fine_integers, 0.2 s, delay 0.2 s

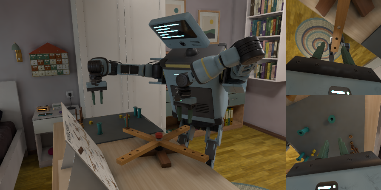R 489 -415 180, -1 -1 -100, 77 -63 0, 30. L 357 66 114, 0 1 -100, -26 -97 -1, 52. Base. Camera 1341 469 482, -81 -54 -22, -55 84 -3
48941,-41515,18035,28359,13440,-132,2998,35667,6612,11387,-31072,4093,-30,5246,0,0,0

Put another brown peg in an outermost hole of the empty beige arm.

48366,-51163,16691,27774,14568,-228,2998,34726,5920,10299,-31160,3140,106,5246,16,7,0
